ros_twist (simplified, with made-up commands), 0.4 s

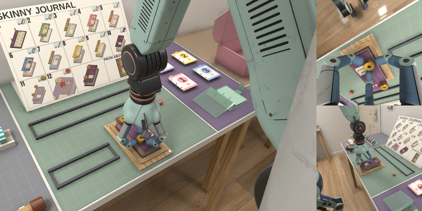R 360 -9 47, 0 -1 -100, 85 52 0, 30, tips 0 -23 133, 20 12 133, -20 11 133. Base. Camera -40 278 582, 59 -50 -64, -59 -80 7

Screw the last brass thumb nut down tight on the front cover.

twist: {linear: {x: 0.000, y: 0.000, z: -0.001}, angular: {x: 0.00, y: 0.02, z: 2.24}}
gripper: {position: 0.030}
thumb: {thumb_x: 0.000, thumb_y: 0.000, thumb_z: 0.000}
index: {index_x: 0.000, index_y: 0.000, index_z: 0.000}
middle: {middle_x: 0.000, middle_y: 0.000, middle_z: 0.000}
cmd_vel: {linear: {x: 0.000, y: 0.000}, angular: {z: 0.000}}
